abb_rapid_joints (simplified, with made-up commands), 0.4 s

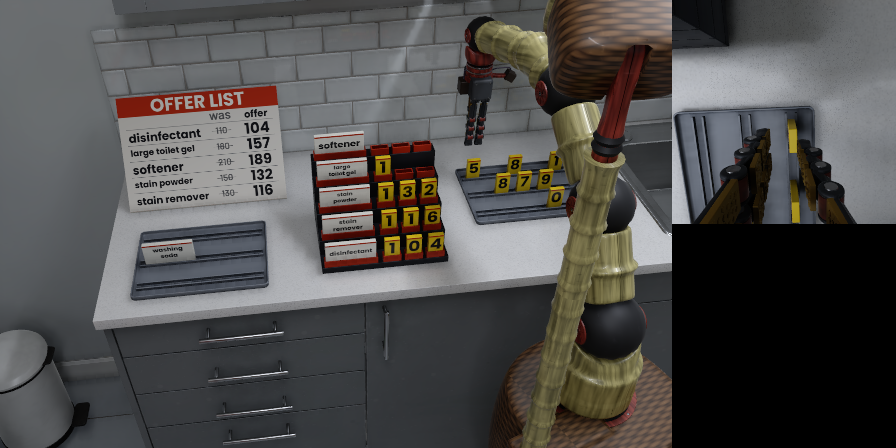R joints 15 29 14 62 1 75 -84, 715 -179 158, 1 1 -100, 94 -35 0, 26. Torso joints 150. Base. Camera -540 814 1142, 70 -33 -63, -45 -89 -3
MoveAbsJ [14.9,28.6,14.3,61.6,0.5,74.9,-84.5], v10, fine, tool0;
g_MoveTo 26.1;
Set_torso [149.9];
Set_base [0.0,0.0,0.0];

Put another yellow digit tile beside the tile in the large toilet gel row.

MoveAbsJ [16.5,30.4,16.4,62.5,0.2,69.7,-86.0], v150, fine, tool0;
